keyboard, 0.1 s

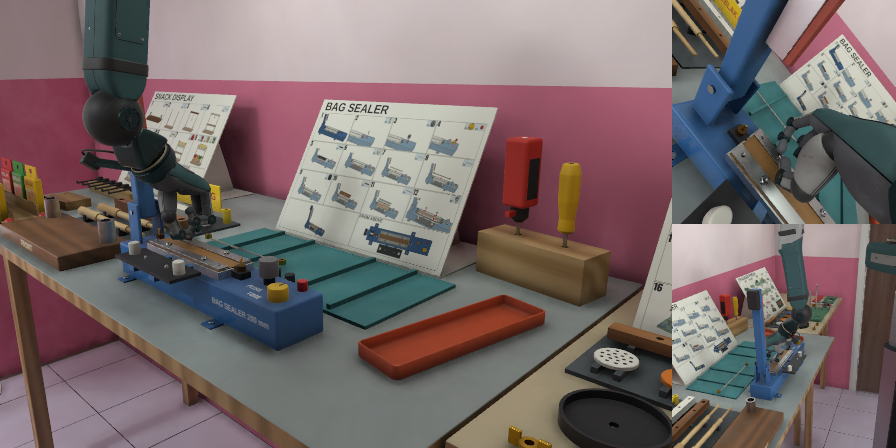R -231 267 888, 6 100 1, 56 -4 83, 0, tips 13 37 106, 25 53 108, 7 45 69. Base. Camera 1138, 0 26 96, 100 1 0

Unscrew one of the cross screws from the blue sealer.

> index -1 1 0
